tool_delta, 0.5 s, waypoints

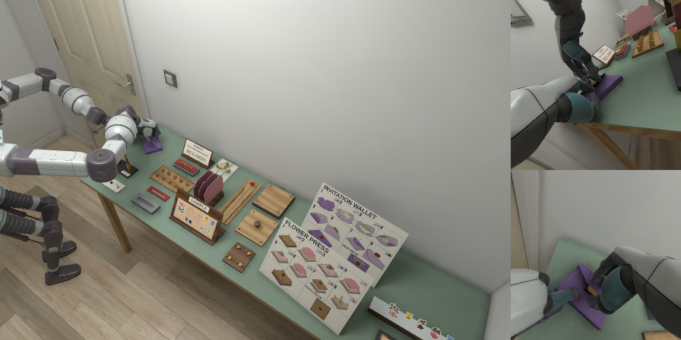R -578 1408 1552, -7 100 -6, 80 9 60, 27, tips 21 34 153, 30 81 154, 6 82 155. L -690 1463 1584, 31 95 0, -95 31 -4, 0, tips 44 -96 117, 40 -137 149, 8 -50 80. Base. Camera 1466, 3 73 68, 100 -4 0

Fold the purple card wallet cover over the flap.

R500506516477500500501t500500500i500501501m500500500 L500500501499500500500t500500500i500502501m500501501
